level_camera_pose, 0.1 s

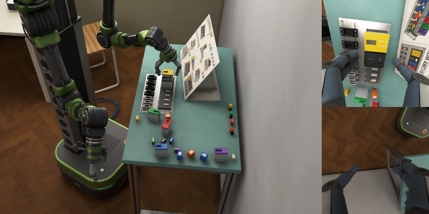R -237 1150 746, 0 100 0, 14 0 99, 79, tips 0 -49 146, 12 48 147, -12 48 147. L 45 1202 1378, 0 100 1, 100 0 -9, 77, tips 0 48 145, 12 -47 146, -12 -46 146. Base. Camera 1303, 0 73 68, 100 -1 0
R441787437500600500514500599079t500500500i500500500m500500500 L511800594500600501600500491077t500500500i500500500m500500500 B500500500

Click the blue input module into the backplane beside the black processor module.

R441788436500600500514500599080t500499500i500501500m500501500 L510798574500600500600500493078i500499500m500499500
